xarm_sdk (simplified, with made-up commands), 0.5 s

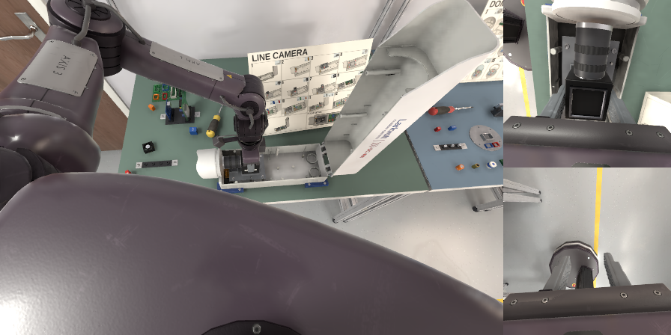R 109 -540 1054, -1 0 -100, -87 -50 0, 50. L 406 133 945, 0 0 -100, 91 42 0, 58. Base. Head 20 66. Camera 110 18 1598, 38 14 -91, 34 -94 0
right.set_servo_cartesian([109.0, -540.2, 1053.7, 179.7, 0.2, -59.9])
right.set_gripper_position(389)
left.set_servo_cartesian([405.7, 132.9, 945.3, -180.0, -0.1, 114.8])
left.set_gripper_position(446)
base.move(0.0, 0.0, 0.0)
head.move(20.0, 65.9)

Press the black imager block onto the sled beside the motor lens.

right.set_servo_cartesian([108.7, -540.3, 1053.6, 179.8, 0.1, -59.9])
left.set_servo_cartesian([405.5, 132.6, 945.8, -179.9, -0.1, 114.8])
left.set_gripper_position(562)
base.move(0.0, 0.1, 0.0)
